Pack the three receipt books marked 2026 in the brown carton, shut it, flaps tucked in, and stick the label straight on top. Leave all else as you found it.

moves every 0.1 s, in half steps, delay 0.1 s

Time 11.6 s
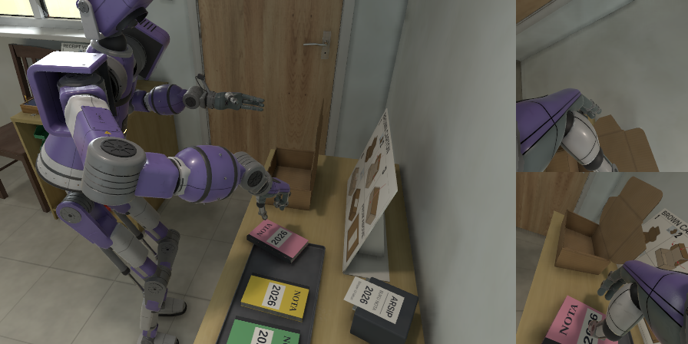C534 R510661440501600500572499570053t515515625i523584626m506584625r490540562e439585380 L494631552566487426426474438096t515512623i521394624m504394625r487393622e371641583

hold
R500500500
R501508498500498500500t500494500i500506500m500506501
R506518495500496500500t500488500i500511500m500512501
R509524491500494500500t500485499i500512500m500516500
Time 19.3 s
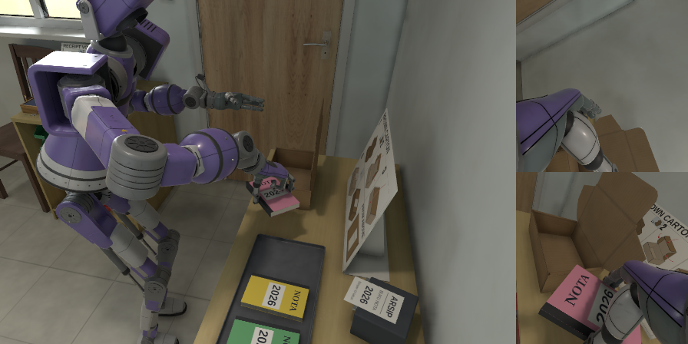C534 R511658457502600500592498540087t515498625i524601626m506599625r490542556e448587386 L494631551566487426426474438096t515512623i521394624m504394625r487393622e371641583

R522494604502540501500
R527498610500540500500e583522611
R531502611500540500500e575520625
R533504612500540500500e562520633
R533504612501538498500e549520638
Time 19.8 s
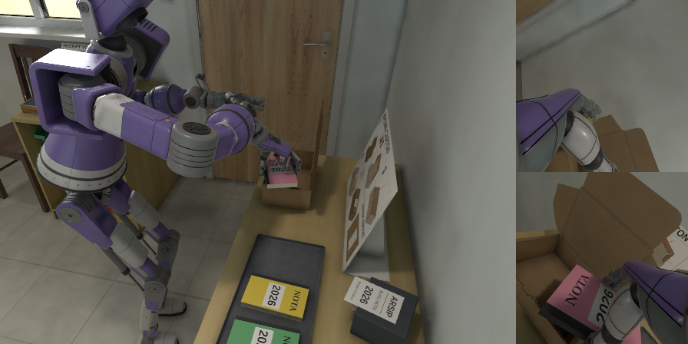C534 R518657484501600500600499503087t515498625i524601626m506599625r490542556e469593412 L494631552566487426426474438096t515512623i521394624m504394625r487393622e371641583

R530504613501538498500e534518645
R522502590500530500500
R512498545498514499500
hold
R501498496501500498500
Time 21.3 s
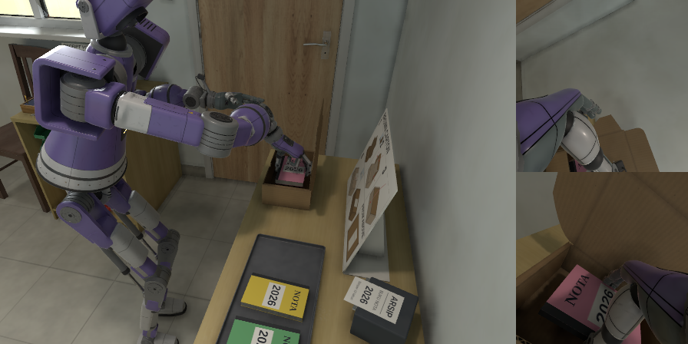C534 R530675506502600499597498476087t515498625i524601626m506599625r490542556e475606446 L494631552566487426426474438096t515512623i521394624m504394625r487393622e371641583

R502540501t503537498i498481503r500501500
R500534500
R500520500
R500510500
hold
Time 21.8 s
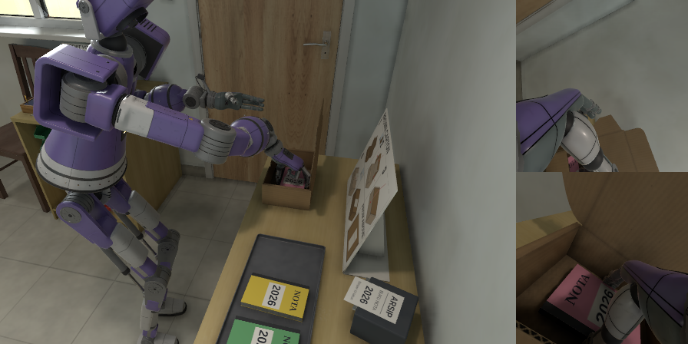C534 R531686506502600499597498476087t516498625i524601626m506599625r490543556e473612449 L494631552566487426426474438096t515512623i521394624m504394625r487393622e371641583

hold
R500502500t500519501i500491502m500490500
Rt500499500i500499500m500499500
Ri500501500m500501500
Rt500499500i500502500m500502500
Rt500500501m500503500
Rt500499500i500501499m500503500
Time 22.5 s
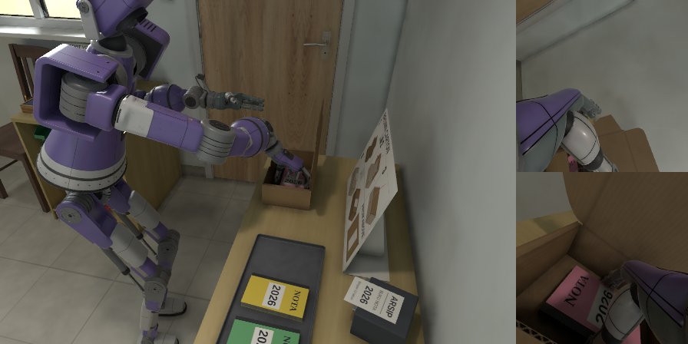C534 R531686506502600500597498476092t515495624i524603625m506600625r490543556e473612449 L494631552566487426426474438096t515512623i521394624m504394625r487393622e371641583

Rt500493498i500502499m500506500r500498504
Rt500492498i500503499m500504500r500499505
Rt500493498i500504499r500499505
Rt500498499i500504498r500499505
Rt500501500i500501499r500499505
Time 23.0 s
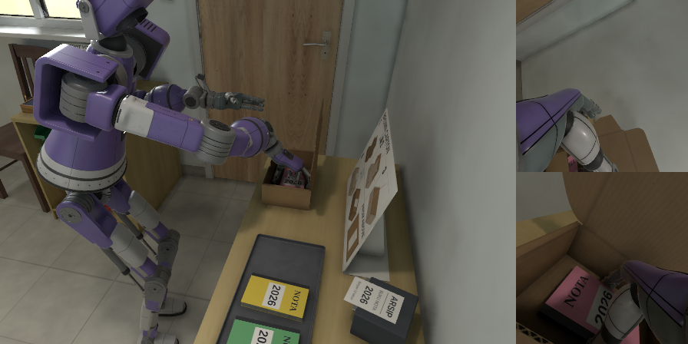C534 R531686506502600500597498476096t515486622i524605625m506606625r490542561e473612449 L494631552566487426426474438096t515512623i521394624m504394625r487393622e371641583

hold
Rt500501501i500500501
hold
hold
hold
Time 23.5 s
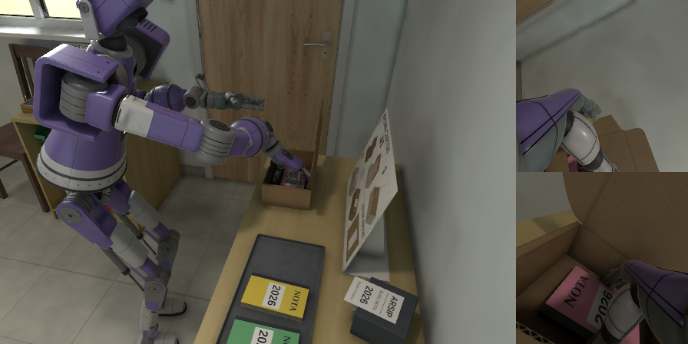C534 R531686506502600499597498476096t515487623i524606624m506606625r490541566e473612449 L494631552566487426426474438096t515512623i521394624m504394625r487393622e371641583

hold
hold
R498482499
R498452499m500500501
R493426495e514458473
R484418488500504500500e514454466
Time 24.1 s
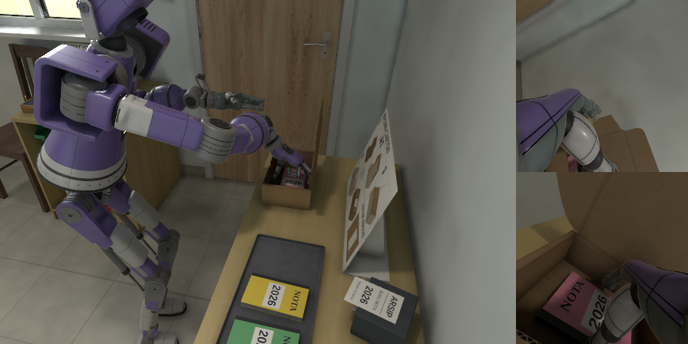C534 R530680506502600500597498476096t515488623i524606624m506607626r490541566e474610447 L494631552566487426426474438096t515512623i521394624m504394625r487393622e371641583

R476418475499508502500m500500499e512456459
R472430460499512502500e506464453
R471442445500518500500e498472447
R467454430500524500500e494478439
R467470415499528502500e488486435
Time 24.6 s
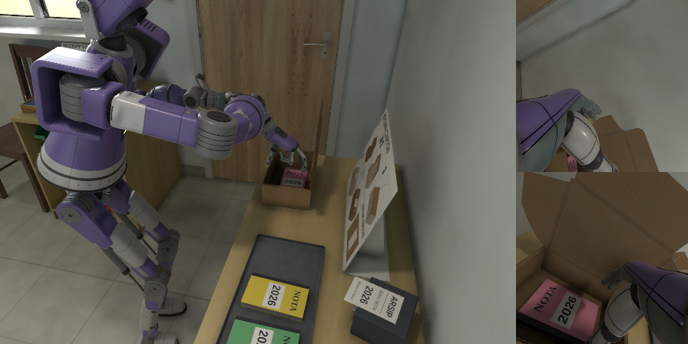C534 R523661496503600500594497465096t515488623i524606624m506606625r490541566e476599435 L494631552566487426426474438096t515512623i521394624m504394625r487393622e371641583

R464482398499532502500e482494426
R466490390500536503500e474496423
R468498384500538503500e470500422
R470500383499540502500e465500426
R474506385499542502500e463502432
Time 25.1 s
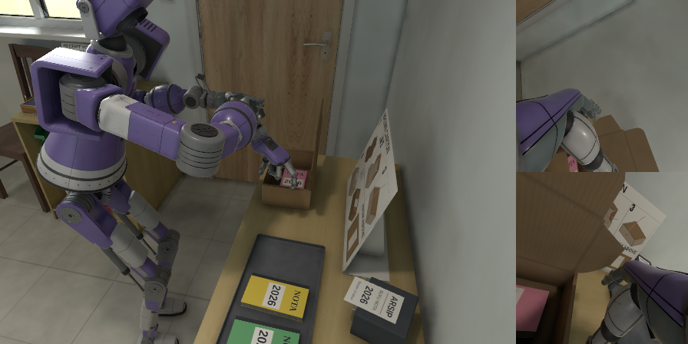C534 R514657468502600499578498438096t515488623i524606624m506606625r490541566e470597415 L494632552566487426426474438096t515512623i521394624m504394625r487393622e371641583

R480504390500542500500e461498438
R482510394499544502500e462502446
R486510396499544502500e464502454
R489514399497546500500e466504458
R493516404498548499500e470502466
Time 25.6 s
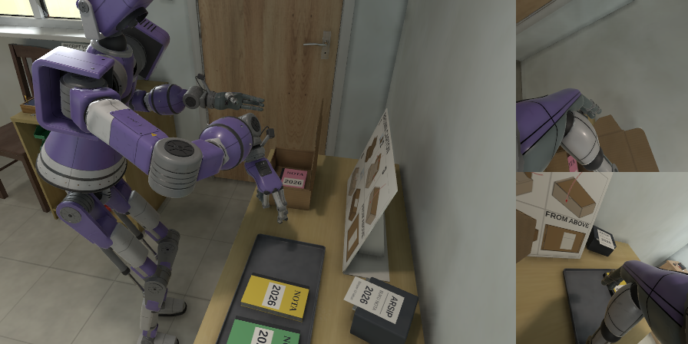C534 R509659439501600499548498412096t515488623i524606624m506606625r490541566e460597399 L494631552566487426426474438096t515512623i521394624m504394625r487393622e371641583

R494518405500548500500
R496518402500548500500
R499522401499548502500
R503526406500546500500
R507528404500546500500e489502492
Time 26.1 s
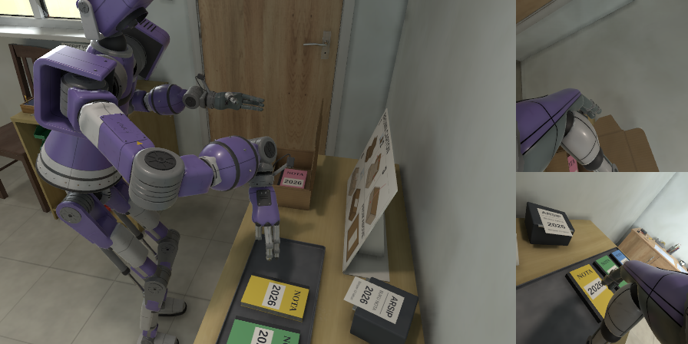C534 R508664413500600499505499400096t515488623i524606624m506606625r490541566e452599392 L494631552566487426426474438096t515512623i521394624m504394625r487393622e371641583

R514536402498544499500e498502499
R527544404498542499500
R525542427500532500500
R513518465
R503504492498502499500
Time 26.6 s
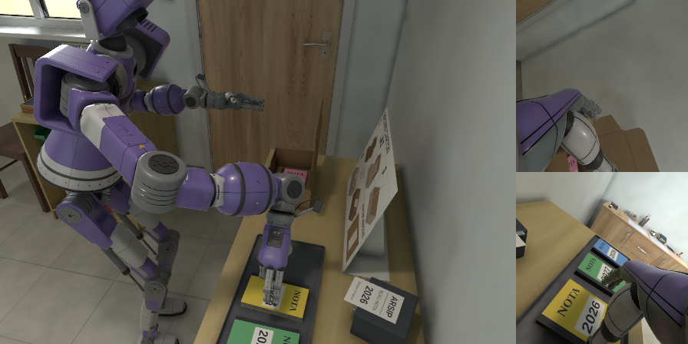C534 R512674390499600499470499405096t515488623i524606624m506606625r490541566e452601393 L494631551566487426426474438096t515512623i521394624m504394625r487393622e371641583

hold
hold
hold
R497522500
R493542500
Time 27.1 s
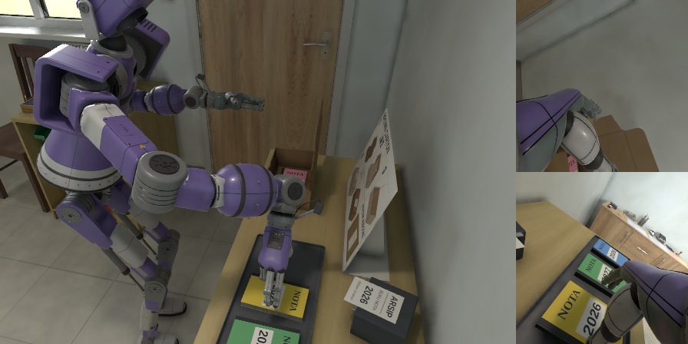C534 R512674390500600498470498405096t515488623i524606624m506606625r490541566e453602393 L494631552566487426426474438096t515512623i521394624m504394625r487393622e371641583

R493546500
R496538499
R498532499
R500530500
R500518500
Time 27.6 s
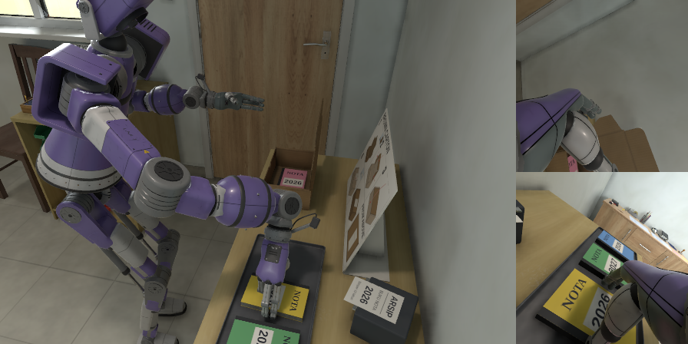C534 R511685390500600498470498405096t515488623i524606624m506606625r490541566e453607395 L494631552566487426426474438096t515512623i521394624m504394625r487393622e371641583

R499506502
Rm500500501
hold
Rt500502501i500493502m500496501
Rt500508501i500488501m500490500
Rt500511501i500486501m500488500
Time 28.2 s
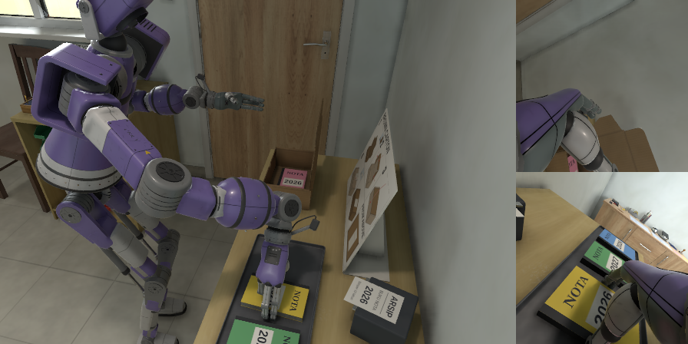C534 R511686390500600498470498405096t515488623i524604625m506607625r490541566e453608396 L494631552566487426426474438096t515512623i521394624m504394625r487393622e371641583

Rt500513501i500498500m500488500
Rt500509502i500498501m500498501
Rt500521503i499487502m500493501r500500498
Rt501534501i498478501m500486500r500500497
Rt502540500i498477501m500483500r500500497
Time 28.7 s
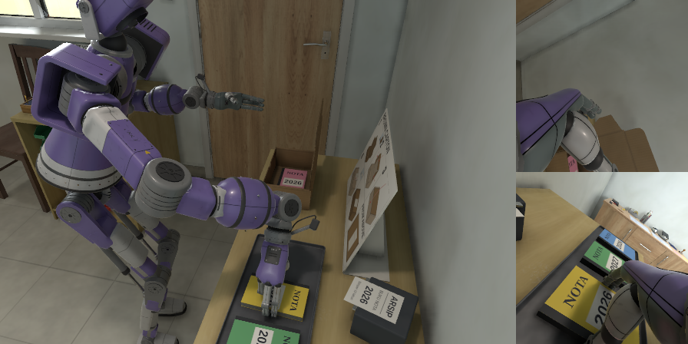C534 R511686390500600498470498405089t515495624i524598625m506598625r490541565e453608396 L494631552566487426426474438096t515512623i521394624m504394625r487393622e371641583

Rt502540499i498477501m500483500r500500497
Rr500500497
R500498500
R498476503r500501497
R497450510500496500500
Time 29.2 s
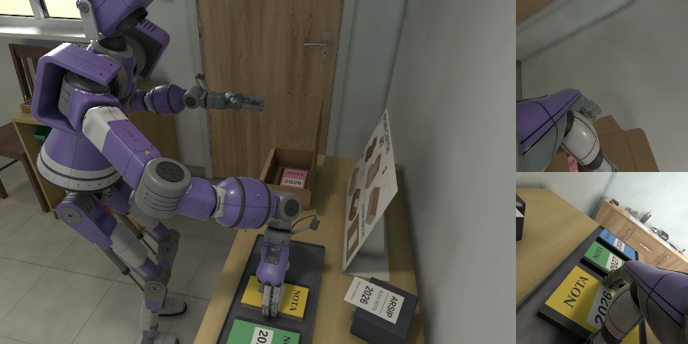C534 R511686390500600498470498405086t515496625i524597625m507597625r490541560e453608396 L494631552566487426426474438096t515512623i521394624m504394625r487393622e371641583

R492434531500486500500e490464476
R486434551500478500500m499483499r500501498
R485442563502472501500
R489448571502468501500
R492454580500464500500
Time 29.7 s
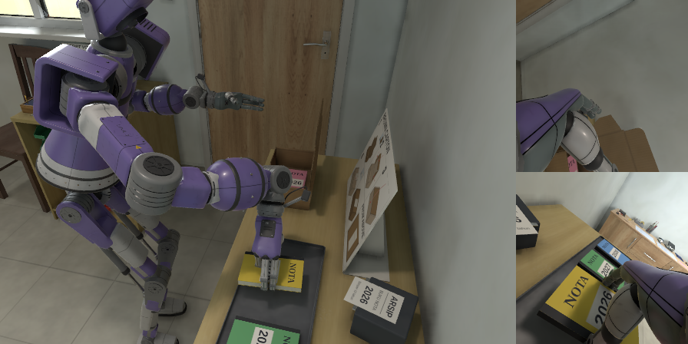C534 R508671400500600498484498401086t515496625i523597625m506597626r490543557e450601391 L494631552566487426426474438096t515512623i521394624m504394625r487393622e371641583

R495464590499460502500
R499470595499456502500e522490518
R503476593502454501500e525490520
R506480595502454501500e527492524
R507484593502454501500e529498528
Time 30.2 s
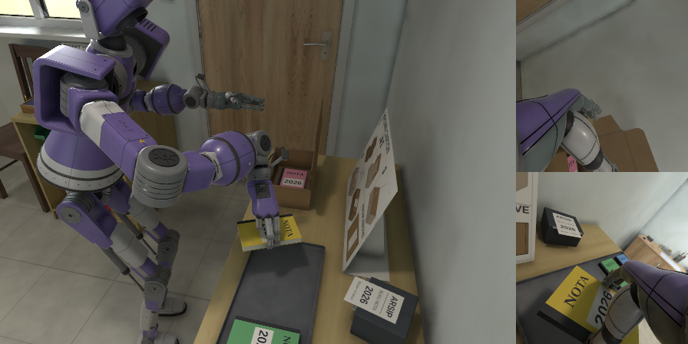C534 R508661424501600498523498403086t515496625i523597625m506597626r490543556e454598393 L494631552566487426426474438096t515512623i521394624m504394625r487393622e371641583

R509484597500454500500e532496535
R510488596500456500500e534498539
R514488601502456501500e536498546
R517492603502458501500e537500551
R523492605501460498500e537498558
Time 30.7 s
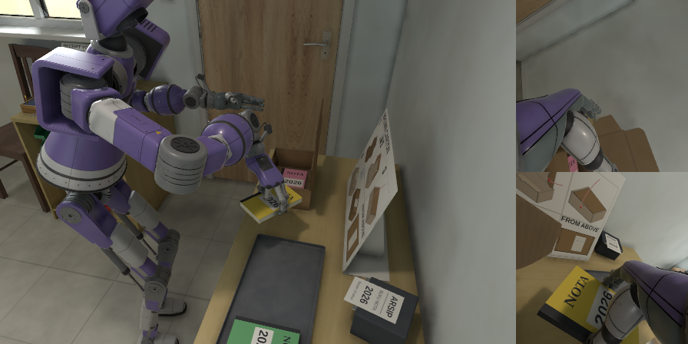C534 R510658450500600498561498421086t515496625i523597625m506597626r490543556e463597403 L494632552566487426426474438096t515512623i521394624m504394625r487393622e371641583

R525498609501460498500e535498564
R527500610500462500500e533500570
R530500613500462500500e531500576
R532502614502464501500e529500577
R532502616503464500500e524500581
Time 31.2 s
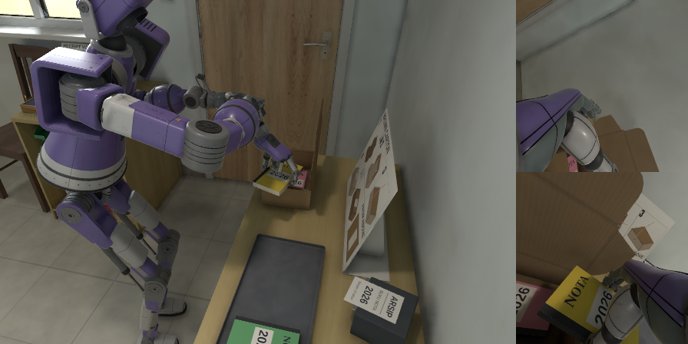C534 R518657479501600498586498448086t515496625i523597625m506597626r490543556e473597422 L494631552566487426426474438096t515512623i521394624m504394625r487393622e371641583

R532504616501464498500e518502584
R530502605501466498500e511500577
R517502566501478498500t502538499i499476501m500483499r500501499e506500546
R505498523
hold
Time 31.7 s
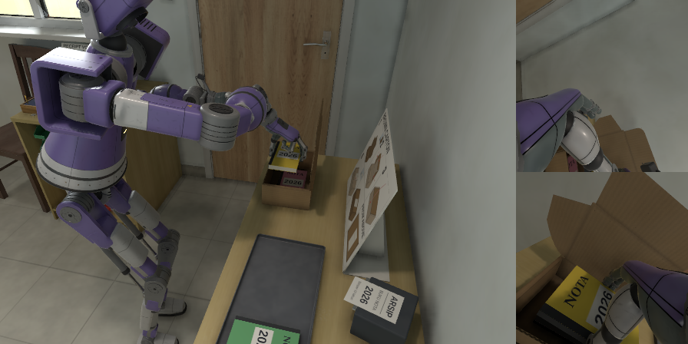C534 R525658507501600499597498476086t515496625i523597625m506597626r490543556e477597442 L494631552566487426426474438096t515512623i521394624m504394625r487393622e371641583

R502498497
hold
R503504500
R513528499
R524554497
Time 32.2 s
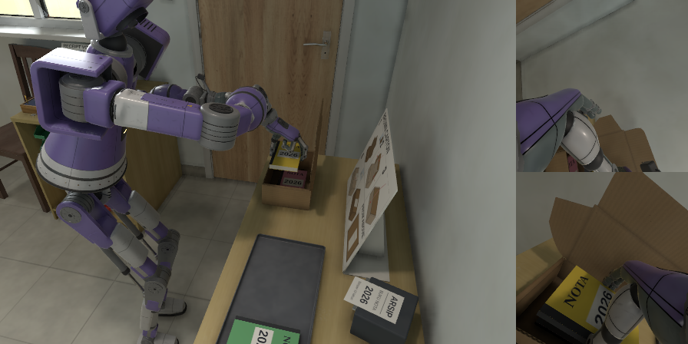C534 R526658507502600500597498476086t515496625i524597625m506597626r490544556e477597442 L494631552566487426426474438096t515512623i521394624m504394625r487393622e371641583

R523568499
R518572498
R510566500e491528516
R503556500
R500542500
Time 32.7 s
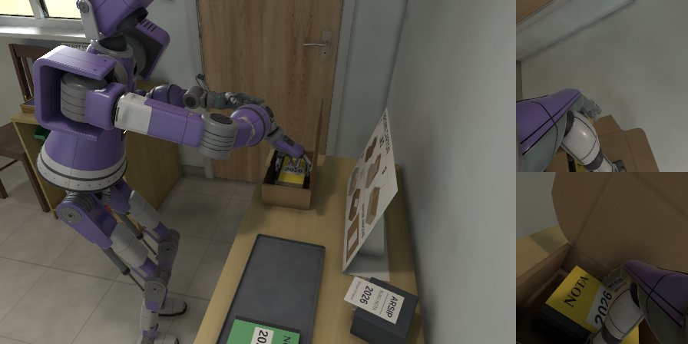C534 R531675506502600500597498476086t515496625i524597625m506597626r490544556e475606446 L494631552566487426426474438096t515512623i521394624m504394625r487393622e371641583

R500532500
R501518498
hold
hold
Rt501529501i499482501m500487500
Rt500510501i500494501m500496500
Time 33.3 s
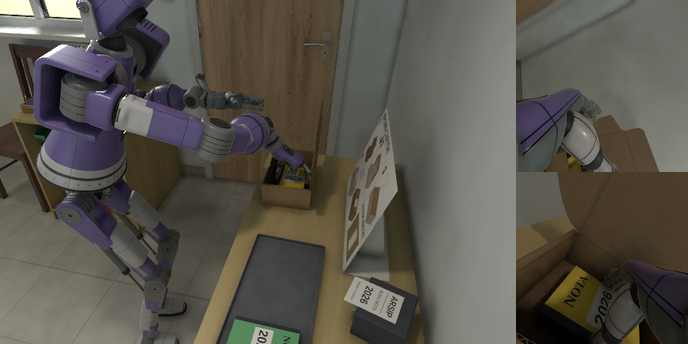C534 R531682506502600500597498476087t515495624i524597625m506597625r490544556e474610448 L494631552566487426426474438096t515512623i521394624m504394625r487393622e371641583

Rt500499500i500501500m500501500
Rt500499500i500501500m500501500
Rt500499500i500502500m500502500
Rt500499500i500502500m500502500
Rt500496499i500504500m500506500r500499502
Rt500495499i500505499m500506500r500499505
Rt500497499r500499505
Rt500499500m500502500r500499505
Ri500503499r500499505
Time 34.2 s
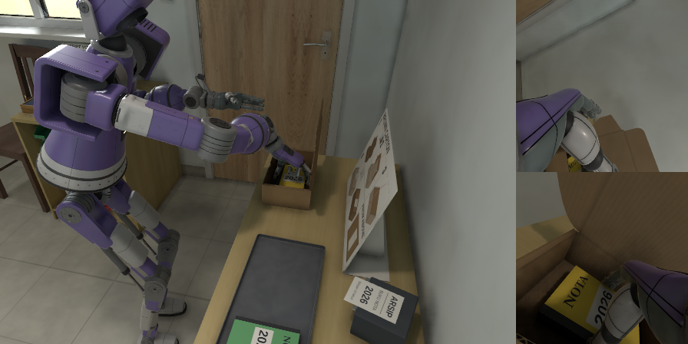C534 R531682506502600500597498476096t515488623i524603625m506605625r490542560e474610448 L494631552566487426426474438096t515512623i521394624m504394625r487393622e371641583

Ri500505499r500498504
Ri500504499r500499503
hold
R499496502
R497468500
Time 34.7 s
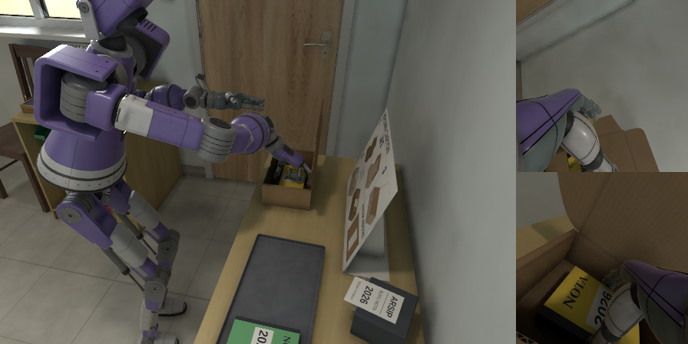C534 R531682506502600500597498476096t515488623i524606624m506606626r490540566e474610448 L494631552566487426426474438096t515512623i521394624m504394625r487393622e371641583

R493438495
R483424486500502500500e513456465
R474426474499506502500
R471436457499508502500
R469444441499512502500
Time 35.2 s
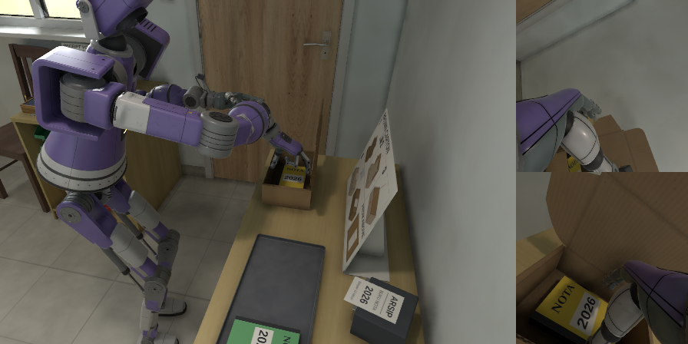C534 R527668503502600500597498474096t515488623i524606624m506606625r490541566e476602441 L494631552566487426426474438096t515512623i521394624m504394625r487393622e371641583

R466458424499516502500
R464470413500520500500e486480424
R464482396500524500500e477484415
R466494385500526503500e468490411
R468500379500528503500e459494409
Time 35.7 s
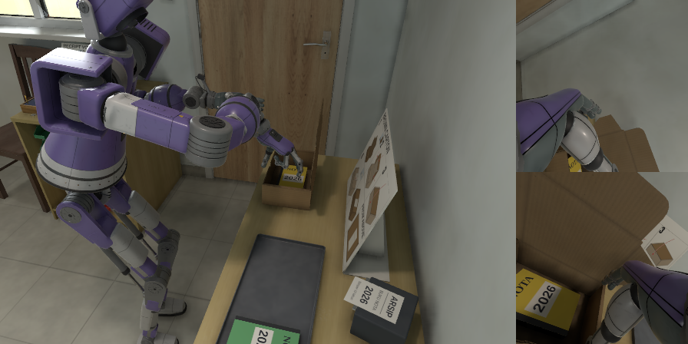C534 R518657483503600499591497459096t515488623i524606624m506606625r490541566e473597421 L494631552566487426426474438096t515512623i521394624m504394625r487393622e371641583

R470500377499528502500e454494413
R470500380499528502500e449494420
R472504377499530502500e443494422
R474506378500532500500e441492431
R476508379499534502500e439492437
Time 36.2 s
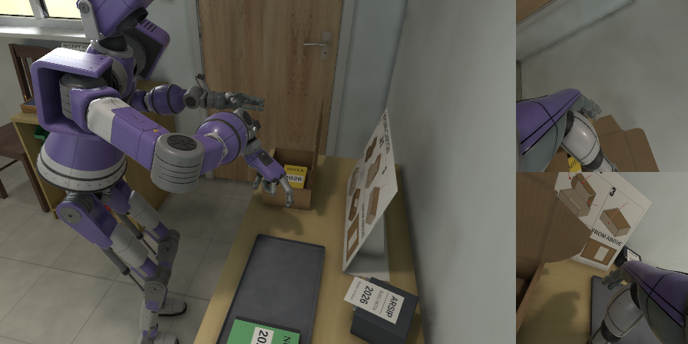C534 R510657450501600499577499437096t515488623i524606624m506606625r490541566e459595398 L494631552566487426426474438096t515512623i521394624m504394625r487393622e371641583

R478508379499534502500e439492444
R482508381498534499500e440490450
R480512377498536499500e441492455
R480512377499538502500e442492461
R480512380499536502500e447488467
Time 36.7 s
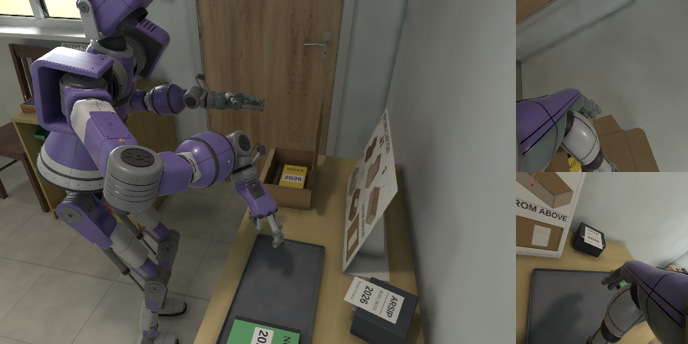C534 R504660417501600499553498415096t515488623i524606624m506606625r490541566e442593383 L494632552566487426426474438096t515512623i521394624m504394625r487393622e371641583

R480510377500536500500
R480510380500536500500
R481510376500536500500
R482512381498534499500
R482514381497534500500
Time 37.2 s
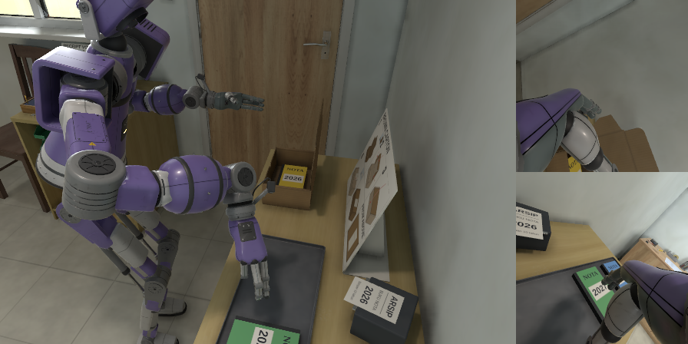C534 R498663384500600499522499402096t515488623i524606624m506606625r490541566e429590376 L494631552566487426426474438096t515512623i521394624m504394625r487393622e371641583

R486516379498534499500
R489520381500532500500
R492524381500532500500e514502505
R494526380498530499500
R501530385498526499500
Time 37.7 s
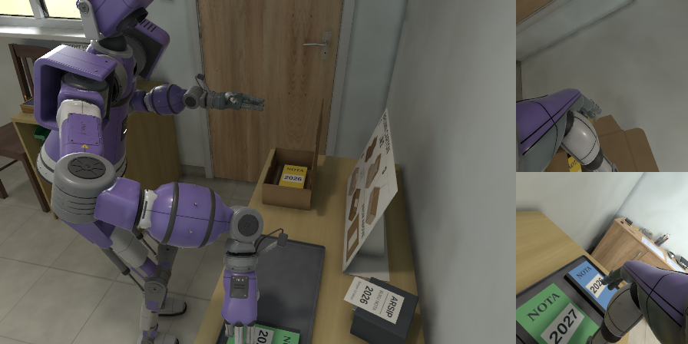C534 R494668351499600499490499400096t515488623i524606624m506606625r490541566e427591375 L494631552566487426426474438096t515512623i521394624m504394625r487393622e371641583

R504534395497524500500
R503524434497516500500
R503510475
hold
hold
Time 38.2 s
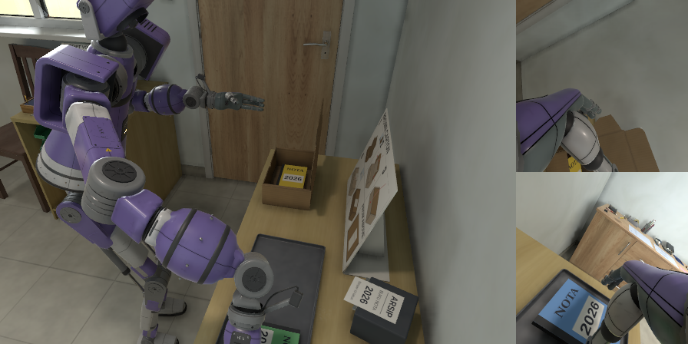C534 R494674330499600499473498404096t515488623i524606624m506606625r490541566e436596380 L494631551566487426426474438096t515512623i521394624m504394625r487393622e371641583

hold
hold
hold
R502500501
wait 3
R498522499501502498500t500502500i500496501m500499500
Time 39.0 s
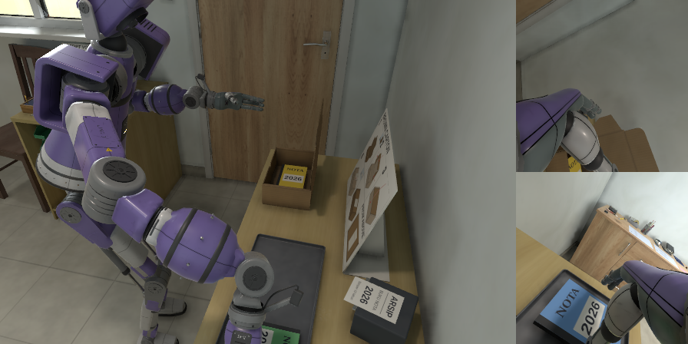C534 R494674330499600498473498404096t515488623i524606624m506606625r490541566e436596380 L494631552566487426426474438096t515512623i521394624m504394625r487393622e371641583

R498540499t500507502i500494502m500496500r500500499
R500542500500502500500t500504501i500497501r500499500
R500536500t500499500i500501500m500499500
R500532500r500500501
R500528500
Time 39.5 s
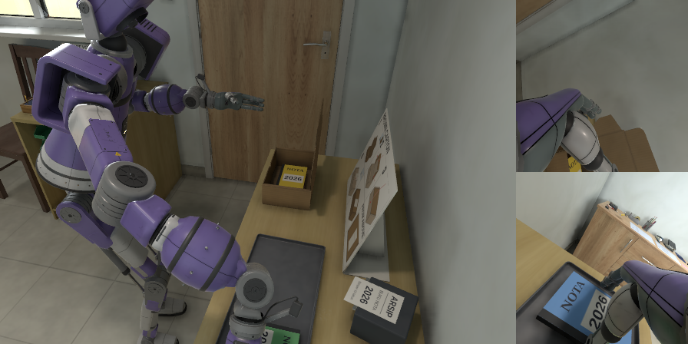C534 R494682330500600498472498404096t515492624i524602625m506603625r490540566e439601383 L494631552566487426426474438096t515512623i521394624m504394625r487393622e371641583

R500518500
hold
hold
hold
R498500499
Rt500507501i500495501m500495500
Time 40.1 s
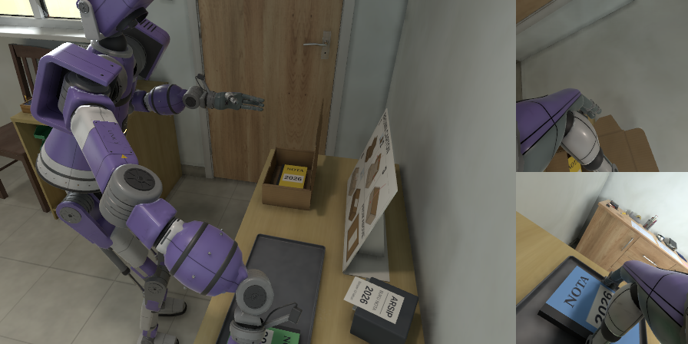C534 R494686330500600498472498404096t515490624i524604625m506604625r490540566e441604385 L494631552566487426426474438096t515512623i521394624m504394625r487393622e371641583

Rt500513501i500489501m500489500
Rt500513500i500489500m500488500
Rt500506501i500499500m500499500r500500499
Rt501520503i499494502m500493500r500500497
Rt501534501i499485503m500485500
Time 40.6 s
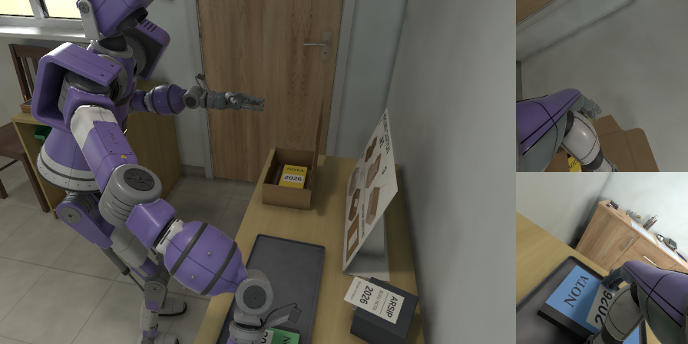C534 R494686330500600498472498404089t515495624i524599625m506599625r490540566e441604385 L494631552566487426426474438096t515512623i521394624m504394625r487393622e371641583

Rt501539500i499481503m500482500r500500497
Rt502539499i499480502m500480499r500500497
R500486503r500500497
R500460510r500500497
R499442529500494500500m499481499r500501497
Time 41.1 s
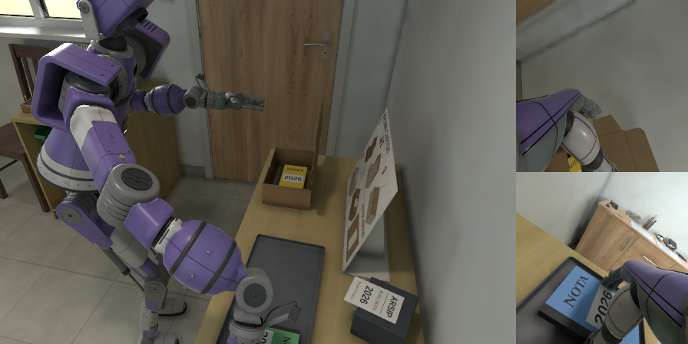C534 R494684330500600498472498404087t515497625i524598626m507598625r490540561e440603384 L494631551566487426426474438096t515512623i521394624m504394625r487393622e371641583

R498438555500488500500e454448465
R497444576500482500500r500501498
R499452588502480501500
R502462597502476501500r500501498
R507466611502472501500
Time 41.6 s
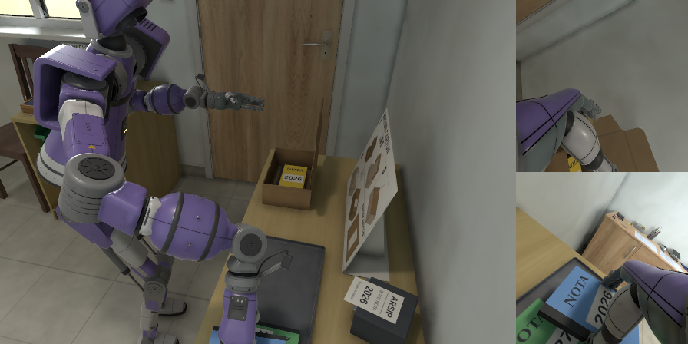C534 R494669348500600498486498401087t515497625i524598626m506598625r490542557e429592376 L494631552566487426426474438096t515512623i521394624m504394625r487393622e371641583

R508470619502468501500
R512476624502466501500
R516482622502466501500e518496506
R519486624502464501500e527500510
R522488624500462500500e534506514
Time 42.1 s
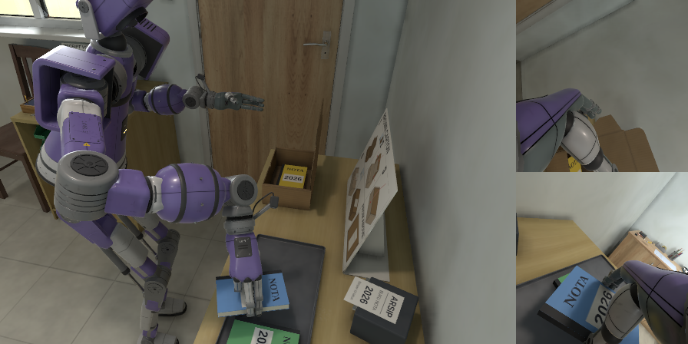C534 R497663379500600498516498401087t515497625i524598626m506598625r490542556e427590375 L494631551566487426426474438096t515512623i521394624m504394625r487393622e371641583

R521490626500462500500e543504519
R521488626503462500500
R519488622502464501500
R519488624502464501500
R519490624500464500500
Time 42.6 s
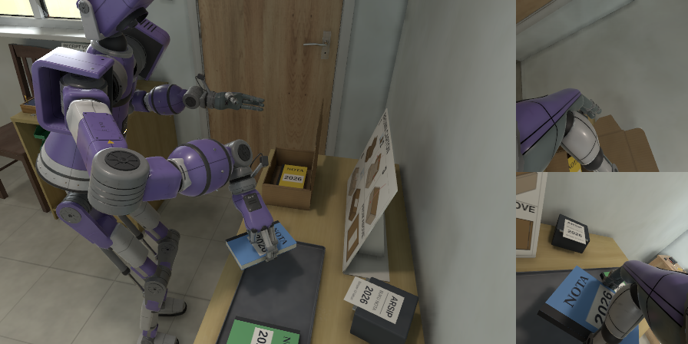C534 R503660413501600498549498413087t515497625i524598626m506598625r490542556e439592381 L494631551566487426426474438096t515512623i521394624m504394625r487393622e371641583

R520488620500464500500e561506546
R522488624500462500500e565502554
R523490622502464501500e563504560
R524494621502468501500e561508566
R526494622501468498500e559506572
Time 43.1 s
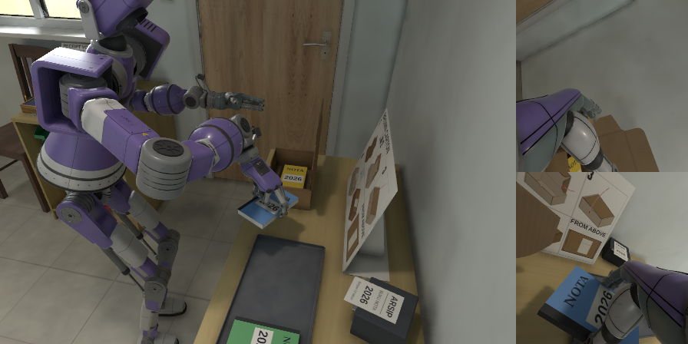C534 R508657446501600499575498434087t515497625i524598626m506598625r490542556e456594394 L494631551566487426426474438096t515512623i521394624m504394625r487393622e371641583

R527496620501470498500e554506576
R530498623500470500500e551506583
R532500621500472500500e544506586
R532502621501472498500e539506589
R531504618501474498500e532504589
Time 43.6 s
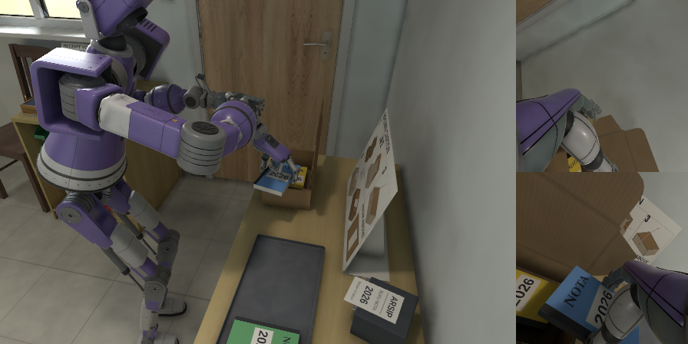C534 R517657478501600499590498456086t515497625i524598626m506598625r490542556e471596416 L494631552566487426426474438096t515512623i521394624m504394625r487393622e371641583

R533502619501474498500e527504593
R533500619501474498500e519502594
R525500589503480500500e510502571
R512500545e504500535
R504502508500498500500
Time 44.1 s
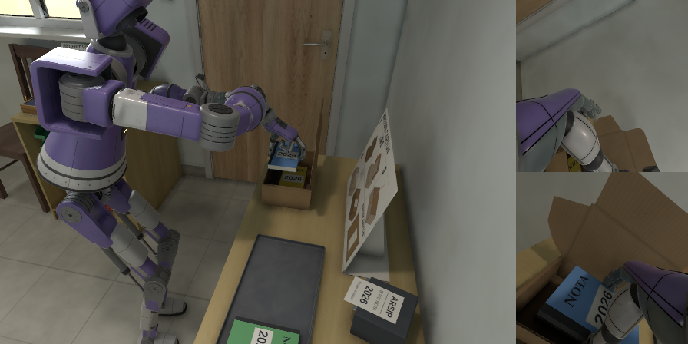C534 R524658507502600500597498476086t515497625i524598626m506598625r490542556e477597440 L494631552566487426426474438096t515512623i521394624m504394625r487393622e371641583

hold
R500498497501500498500
hold
hold
R516522499
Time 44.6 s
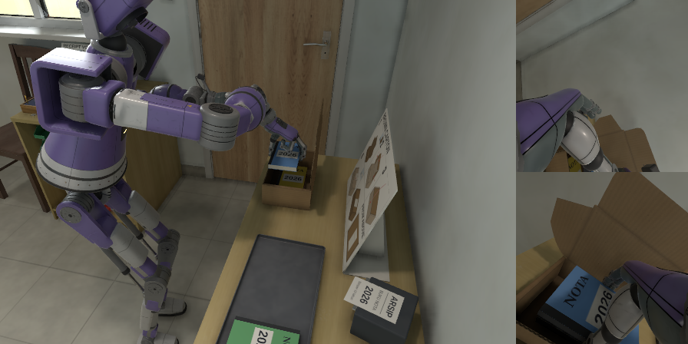C534 R524658507502600500597498477086t515497625i524598626m506598625r490542556e477597441 L494631552566487426426474438096t515512623i521394624m504394625r487393622e371641583

R527546500
R527560500
R520556500
R511552498
R503542500
